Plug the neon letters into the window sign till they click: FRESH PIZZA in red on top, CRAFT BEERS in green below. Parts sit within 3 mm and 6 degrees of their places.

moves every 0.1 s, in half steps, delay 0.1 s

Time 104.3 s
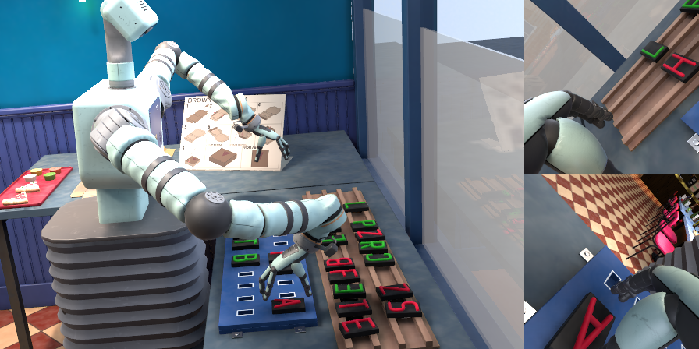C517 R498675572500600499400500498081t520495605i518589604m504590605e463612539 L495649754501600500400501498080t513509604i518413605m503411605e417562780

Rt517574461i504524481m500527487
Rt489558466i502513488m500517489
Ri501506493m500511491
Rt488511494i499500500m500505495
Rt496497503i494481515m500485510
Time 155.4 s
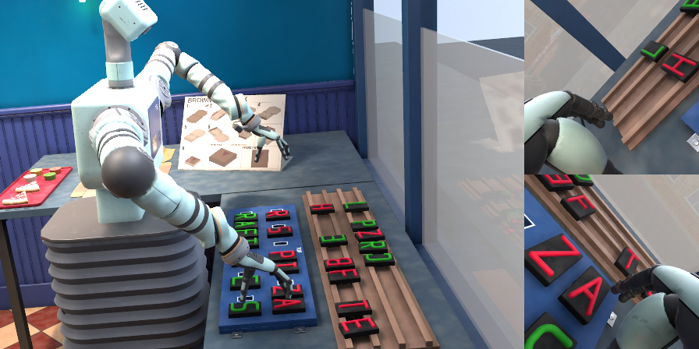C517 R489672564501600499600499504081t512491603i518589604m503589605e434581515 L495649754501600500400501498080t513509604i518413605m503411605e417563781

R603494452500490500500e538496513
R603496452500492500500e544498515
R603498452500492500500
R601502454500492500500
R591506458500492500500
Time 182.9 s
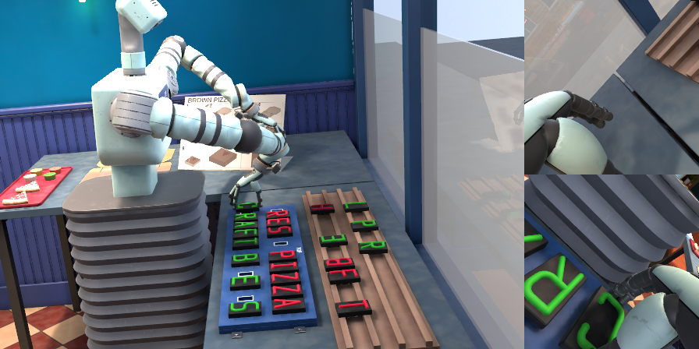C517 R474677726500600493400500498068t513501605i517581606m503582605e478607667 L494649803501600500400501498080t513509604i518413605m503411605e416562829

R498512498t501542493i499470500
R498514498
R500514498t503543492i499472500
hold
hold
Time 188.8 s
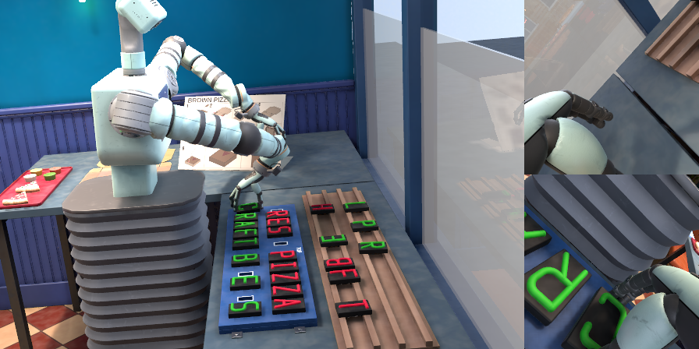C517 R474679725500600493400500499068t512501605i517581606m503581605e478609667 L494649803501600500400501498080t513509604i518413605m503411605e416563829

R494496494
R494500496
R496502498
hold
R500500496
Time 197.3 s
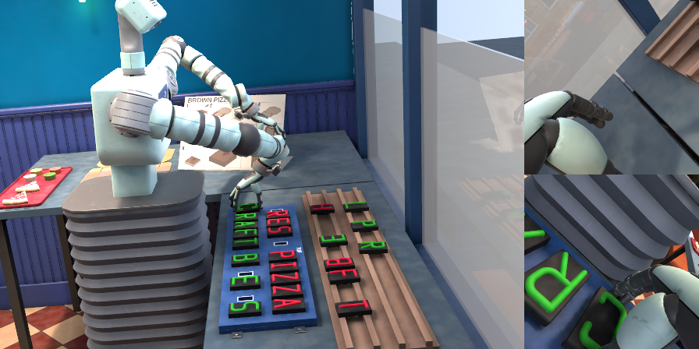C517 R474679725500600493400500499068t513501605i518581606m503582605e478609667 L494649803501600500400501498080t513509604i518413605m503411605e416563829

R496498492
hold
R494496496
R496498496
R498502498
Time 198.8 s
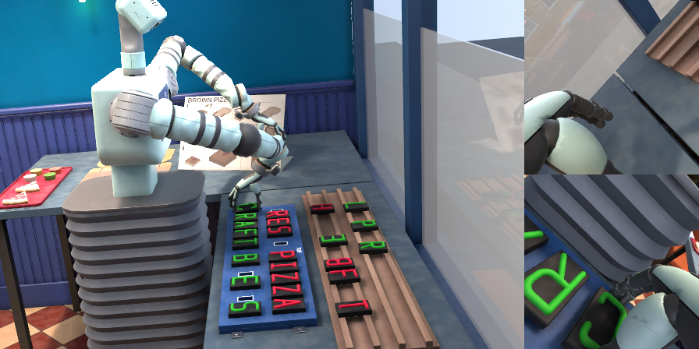C517 R473679726500600493400500499068t513501605i517581606m503582605e478609667 L494649803501600500400501498080t513509604i518413605m503411605e416562829

R496500494
R498500498
hold
R498502498
Rt501543492i501472500
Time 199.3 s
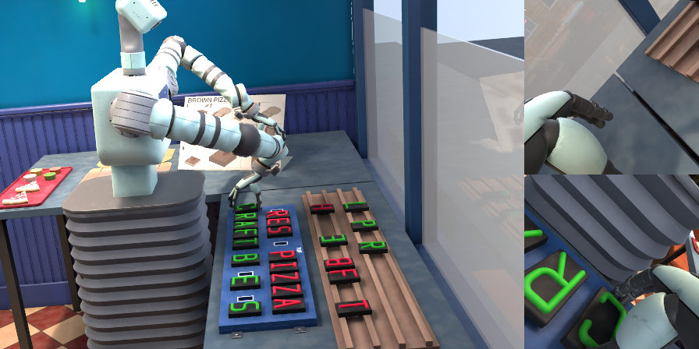C517 R473679726500600493400500498068t516501605i516581606m502581605e477609667 L494649803501600500400501498080t513509604i518413605m503411605e416562829

R498504498
hold
R496500498t499543492
hold
R498502498
hold
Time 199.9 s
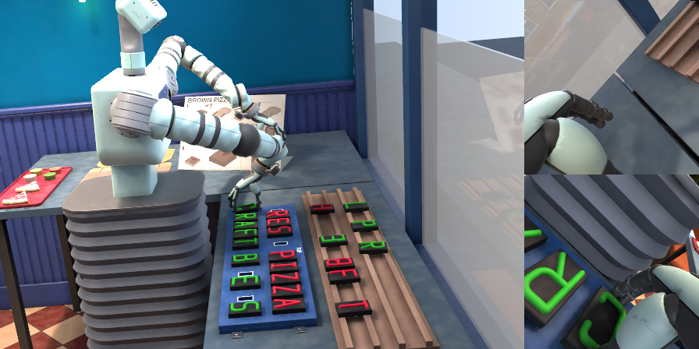C517 R473679726500600493400500499068t514501605i517581606m503581605e477609668 L494649803501600500400501498080t513509604i518413605m503411605e416563829

hold
R498498498
R498496498
R502492498
R504488496500500502500
R502490496500498508500
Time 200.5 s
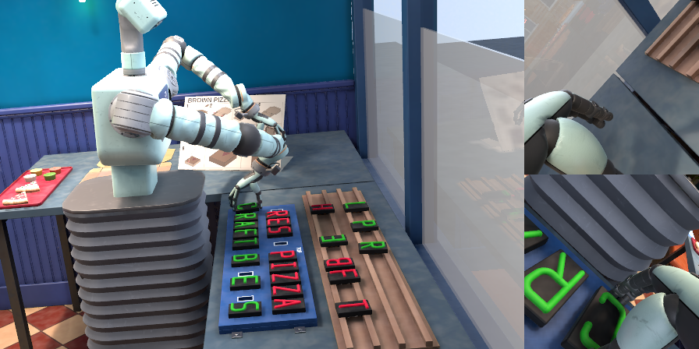C517 R474678726500600493400500498068t513501605i517581606m503582605e477609668 L494649803501600500400501498080t513509604i518413605m503411605e416562829

R500496498502496512500
R498498498502496510500
R498500498
R498502498
R498506498
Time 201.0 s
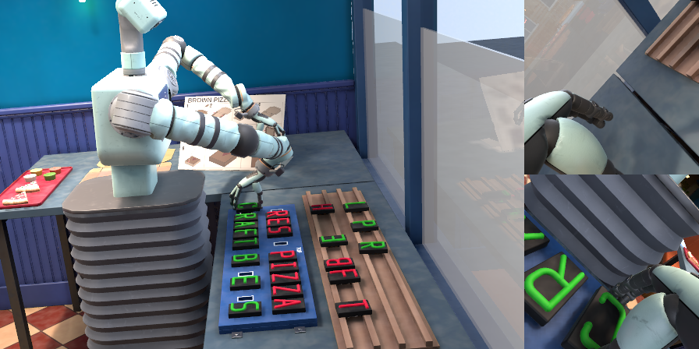C517 R474678726493600493400493496068t513501605i517581606m503582605e476610670 L494649803501600500400501498080t513509604i518413605m503411605e416562829

R498510498
R498512498
R498516496
R498518496
hold
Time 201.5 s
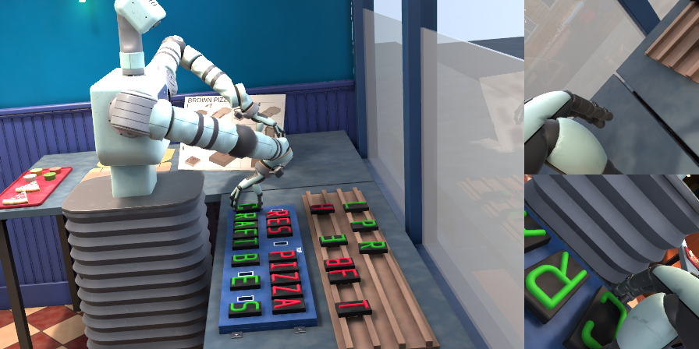C517 R474679726493600494400493496068t513501605i517581606m503582605e475611671 L494649803501600500400501498080t513509604i518413605m503411605e416563829

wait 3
R500510496
R498506496
R498506496
R498504496
R498502496
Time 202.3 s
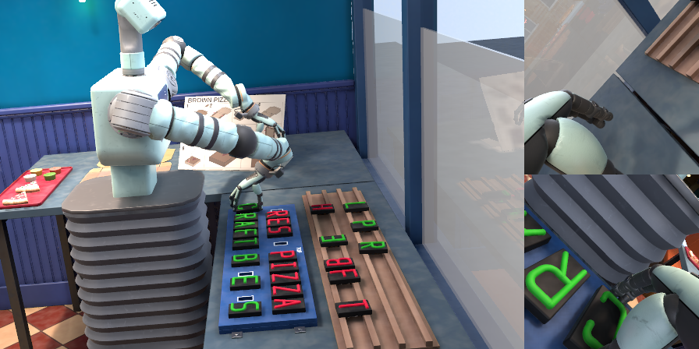C517 R474679726493600494400493496068t513501605i518582606m503582605e475611670 L494649803501600500400501498080t513509604i518413605m503411605e416563829

R498502496
R498500496
hold
R498498498
R496496500
R498498500
R500496500
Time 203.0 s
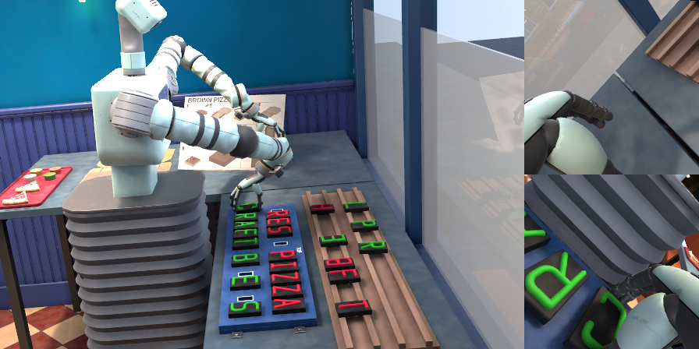C517 R474679726493600493400493496068t512501605i517581606m503582605e475611670 L494649803501600500400501498080t513509604i518413605m503411605e416562829

hold
hold
R498500496
R498502496
R498502496
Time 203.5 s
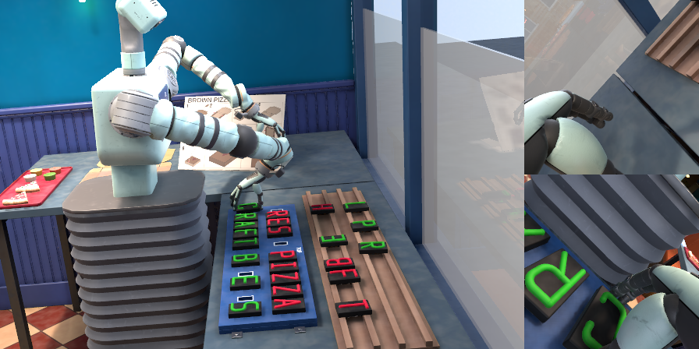C517 R474679726493600493400493496068t512501605i517581606m503582605e475611671 L494649803501600500400501498080t513509604i518413605m503411605e416562829

R498504496
hold
R500500494
R500498492t504543492
hold
R496496496
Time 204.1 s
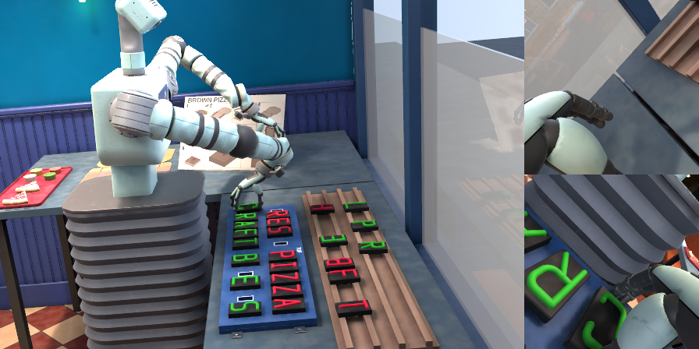C517 R474679726493600493400493496068t512501605i517581606m503582605e475611670 L494649803501600500400501498080t513509604i518413605m503411605e416563829

R494496496
R494500498
R496502498
R496502496500498500500
R498502496
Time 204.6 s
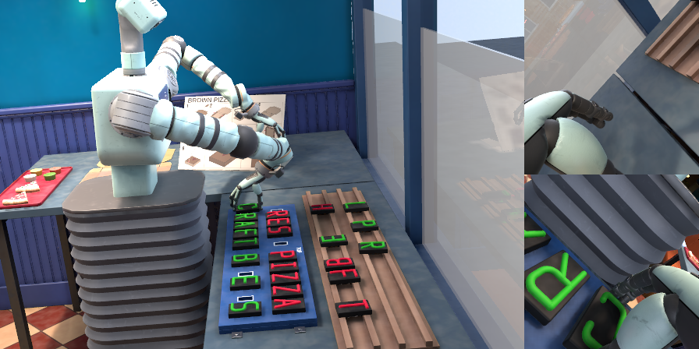C517 R474679726493600493400493496068t512501605i517581606m503582605e476611670 L494649803501600500400501498080t513509604i518413605m503411605e416562829

hold
R496498498
R496498496
hold
R498496500
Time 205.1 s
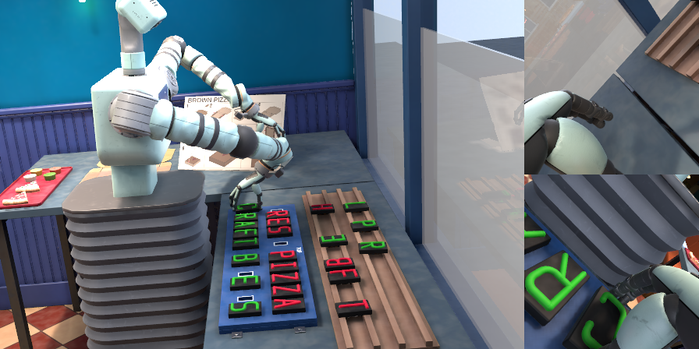C517 R473679726493600493400493496068t513501605i517581606m503582605e475611670 L494649803501600500400501498080t513509604i518413605m503411605e416562829

R496496502
R496500500
hold
R498502496
hold
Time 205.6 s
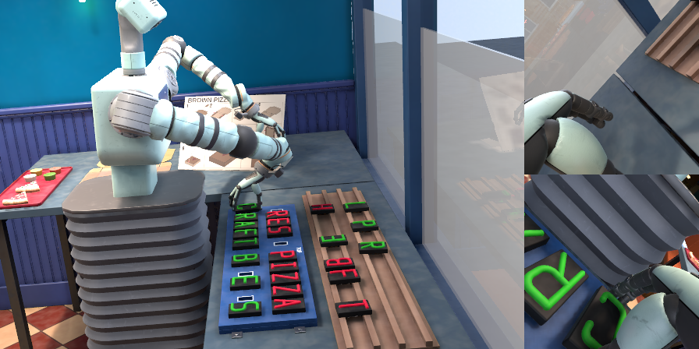C517 R473679726493600493400493495068t513501605i517581606m503582605e475611670 L494649803501600500400501498080t513509604i518413605m503411605e416562829

hold
R500502498
R502500500
R500498498
R500498498
R502496498
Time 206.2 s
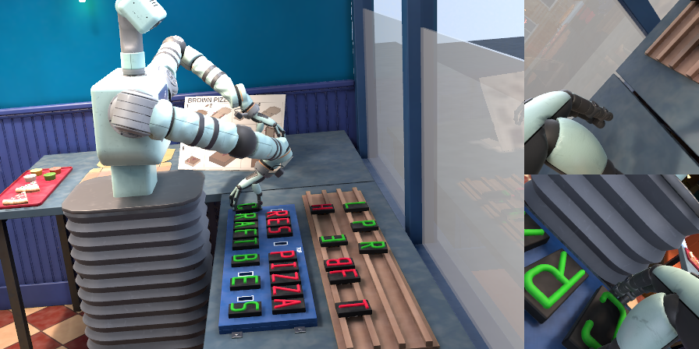C517 R474679726493600493400493496068t513501605i517581606m503582605e475611671 L494649803501600500400501498080t513509604i518413605m503411605e416563829

R502498498
R498500498
R496500498
R496502498
R496502498
R496500496
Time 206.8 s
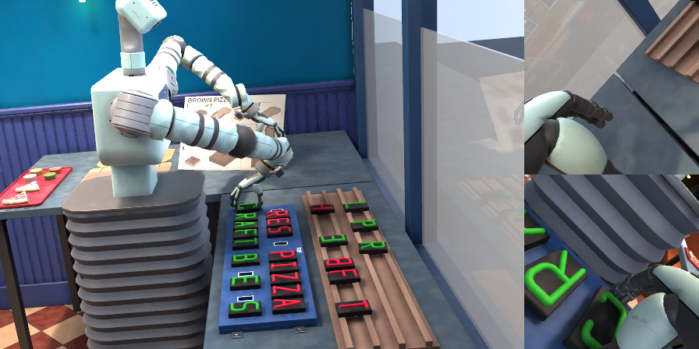C517 R474679726493600493400493496068t513501605i517581606m503582605e475611671 L494649803501600500400501498080t513509604i518413605m503411605e416562829

R500498496t501543492
hold
R500496496
R500496496
R500498496
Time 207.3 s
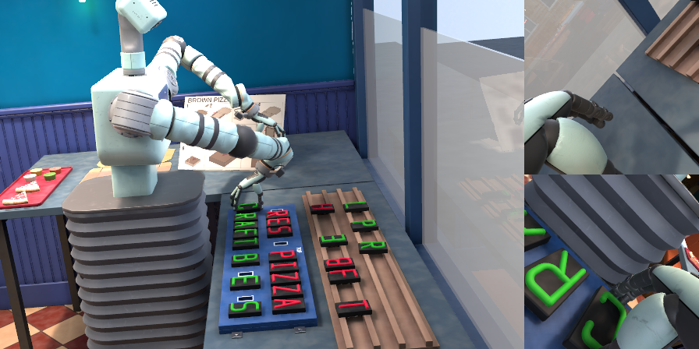C517 R474679726493600493400493495068t512501605i517581606m503582605e475611671 L494649803501600500400501498080t513509604i518413605m503411605e416562829

R498500496
R498502496
hold
hold
hold
R498498494
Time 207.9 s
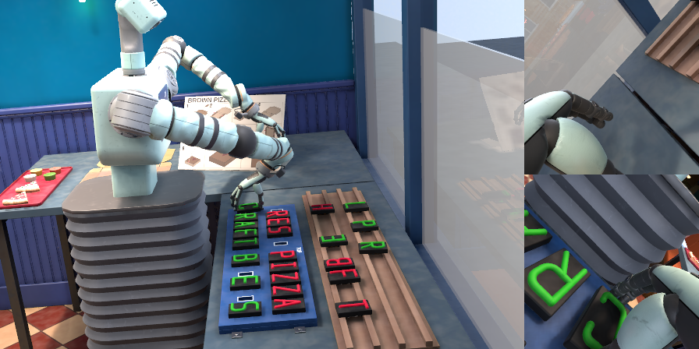C517 R474679726493600493400493496068t512501605i517581606m503582605e475611671 L494649803501600500400501498080t513509604i518413605m503411605e416562829

hold
R498498496
R496496494
hold
R496500498
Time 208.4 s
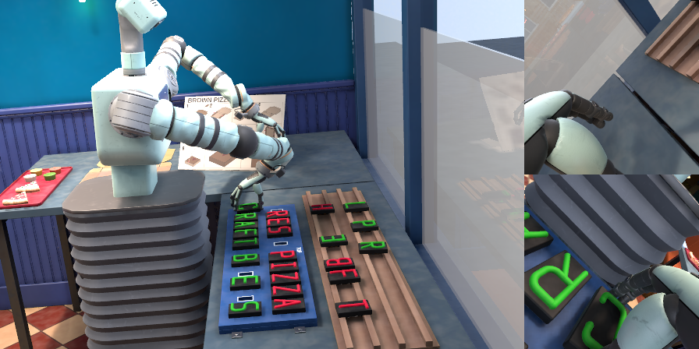C517 R474679725493600493400493496068t511501605i517581606m503582605e475611670 L494649803501600500400501498080t513509604i518413605m503411605e416562829

R496502498
Rt505543492
R498502496
hold
R498498494
R496498494
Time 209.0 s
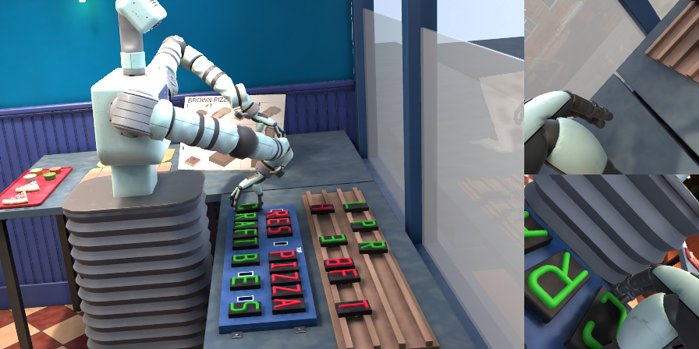C517 R474679726493600493400493496068t512501605i517581606m503582605e475611670 L494649803501600500400501498080t513509604i518413605m503411605e416562829

R496498494
R494496496
hold
R496500496
hold
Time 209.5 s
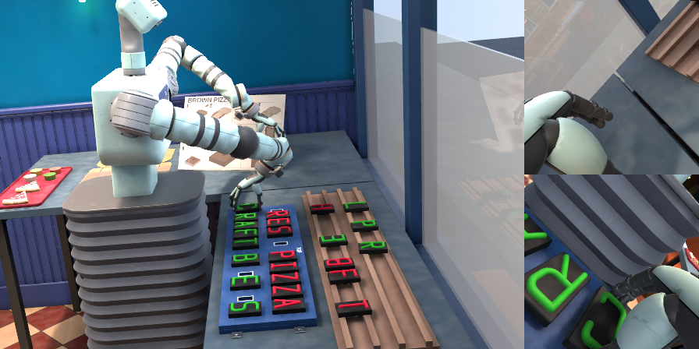C517 R474679725493600493400493496068t513501605i517581606m503582605e476611669 L494649803501600500400501498080t513509604i518413605m503411605e416562829

R498502498
hold
R498502498
R498502500
R496498500
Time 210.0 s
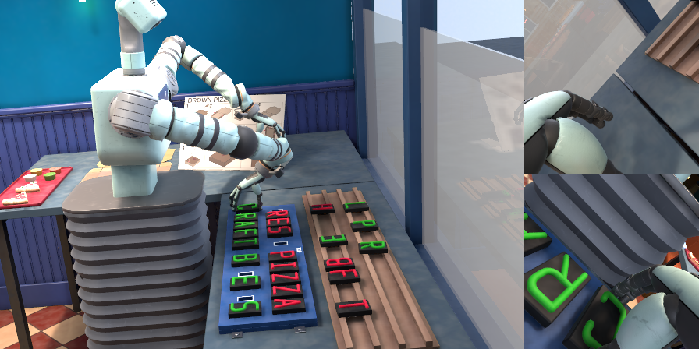C517 R474679725493600493400492496068t513501605i517581606m503582605e475611669 L494649803501600500400501498080t513509604i518413605m503411605e416562829

hold
hold
R496496502
R494498502t501543492
hold
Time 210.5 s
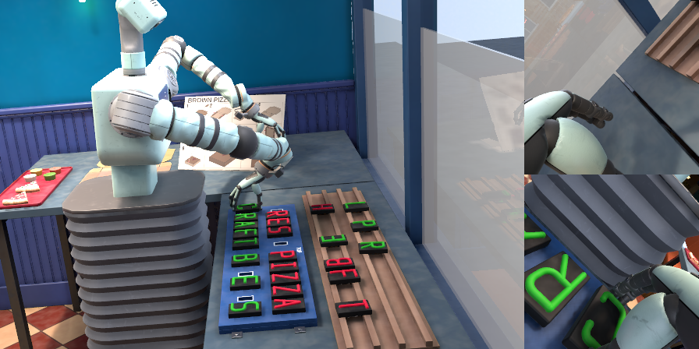C517 R473679726493600493400492496068t514501605i517581606m503582605e475611670 L494649803501600500400501498080t513509604i518413605m503411605e416562829

R498500496
R498502496
hold
R498502498
hold
hold
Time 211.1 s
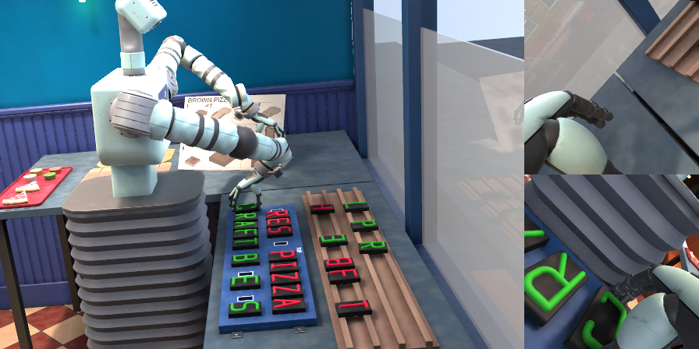C517 R473679726493600493400493496068t512501605i517581606m503582605e475612670 L494649803501600500400501498080t513509604i518413605m503411605e416562829

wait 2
R498504498500500504500
R498504496
R498506496500500504500
R496508496500502506500
R496508496
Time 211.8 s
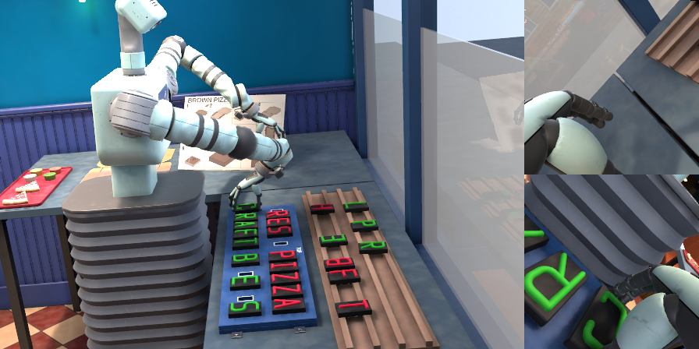C517 R473679726491599493401490496068t512501605i517581606m503582605e474612671 L494649803501600500400501498080t513509604i518413605m503411605e416563829

R496508496500500504500
R498510496
R498512496
R496512494
R496514494
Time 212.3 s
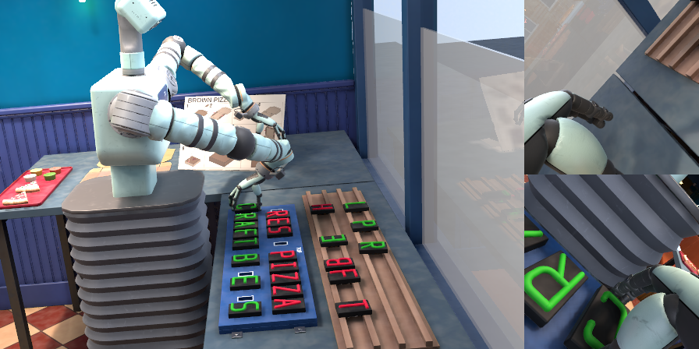C517 R473679726489599494401489496068t512501605i517581606m503582605e474612671 L494649803501600500400501498080t513509604i518413605m503411605e416563829

hold
R496514494500500500500
R496510496500500498500
R496512494500500498500
R496514494500502498500
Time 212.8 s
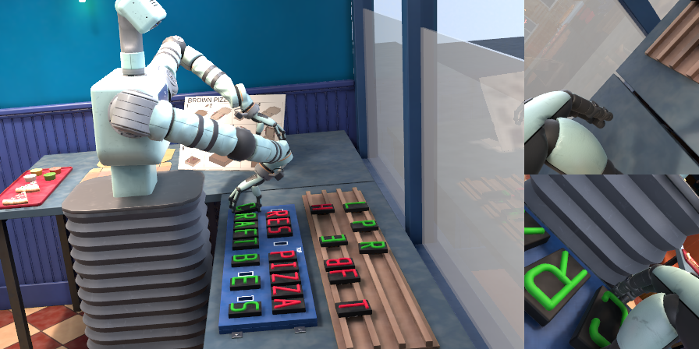C517 R473681726491599494401491496068t512501605i517581606m503582605e474613671 L494649803501600500400501498080t513509604i518413605m503411605e416563829

R496514494500502494500
R496514492500500492500
R496514492500500492500
R498514492498500492500
R498516492
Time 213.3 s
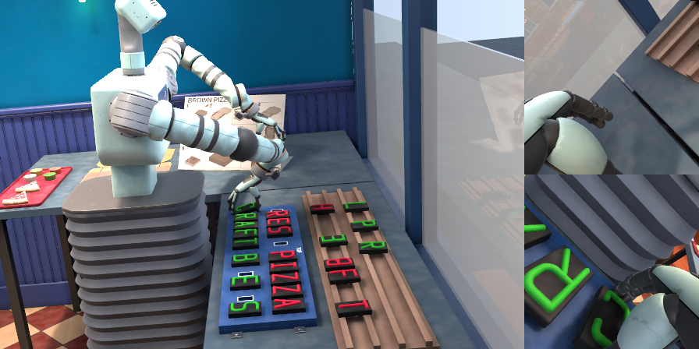C517 R472681725499600494400499497068t510502605i517582606m503582605e476612667 L494649803501600500400501498080t513509604i518413605m503411605e416563829

R500516494498500500500
R502518494500500506500
R502518494500500510500
R502516494500500510500
R502512494
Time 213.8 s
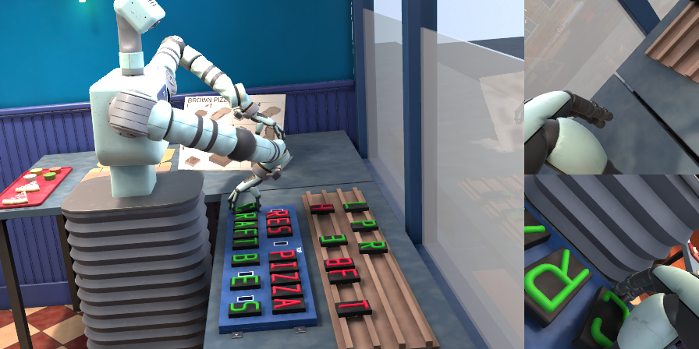C517 R472681725495600494400495497068t510502605i518582606m503582605e475613669 L493648803501600500400501498080t513509604i518413605m503411605e416563829

R502508494
R502504494
R500504494
hold
R500502494
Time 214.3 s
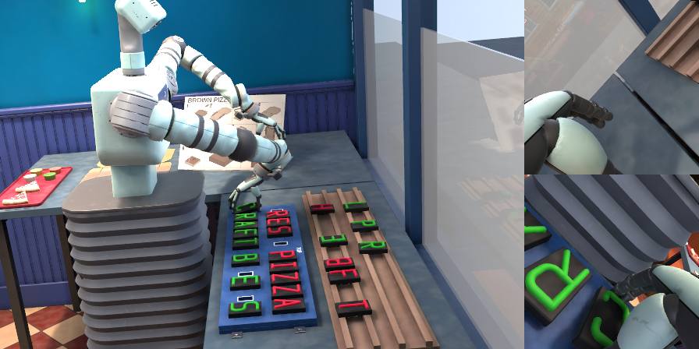C517 R473681725494600494400494497067t510503605i518582606m503583605e475613669 L494649803501600500400501498080t513509604i518413605m503411605e416563829

hold
hold
R498502496
R498502496500500500500
R498504496
